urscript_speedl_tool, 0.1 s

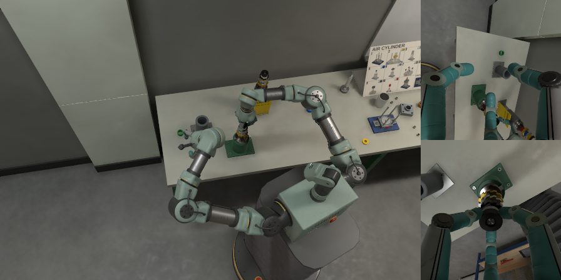R 195 1621 940, 0 100 0, 59 0 -81, 30, tips 0 -23 146, 20 10 146, -20 12 146. L -42 1483 762, -33 87 36, -69 -48 54, 60, tips 0 38 147, 33 -19 147, -33 -19 147. Base. Camera 2692, 2 88 47, 100 -2 0

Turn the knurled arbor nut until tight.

speedl(in_tool([0.000, 0.000, 0.000, -0.02, 0.01, 2.15]), a=5) # right
rq_move(229) # right
set_thumb([0.000, 0.000, 0.000]) # right
set_index([0.000, 0.000, 0.000]) # right
set_middle([0.000, 0.000, 0.000]) # right
speedl(in_tool([0.000, 0.000, 0.000, 0.00, 0.00, 0.00]), a=5) # left
rq_move(147) # left
set_thumb([0.000, 0.000, 0.000]) # left
set_index([0.000, 0.000, 0.000]) # left
set_middle([0.000, 0.000, 0.000]) # left
set_base([0.000, 0.000, 0.00])
